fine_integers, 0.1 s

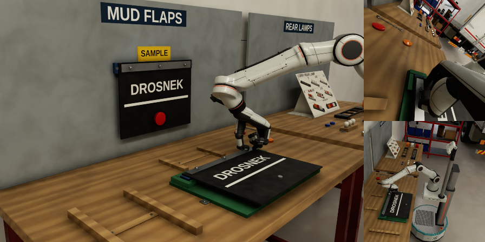R 580 238 42, -1 1 -100, -38 -92 0, 1, tips 24 54 155, 24 91 161, 9 61 105, -14 57 94, -30 55 85. Base. Camera -100 1319 460, 68 -70 -23, -71 -70 1
57977,23810,4190,-30753,6109,102,75,2407,5423,15478,2382,9113,16054,906,6142,10483,-1407,5693,9407,-2998,5494,8485,0,0,0

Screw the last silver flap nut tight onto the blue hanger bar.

59223,23352,4088,-30810,5636,-76,0,2507,5923,15078,2682,7613,15254,905,6142,10383,-1407,5693,9207,-2998,5594,8285,11,-3,0
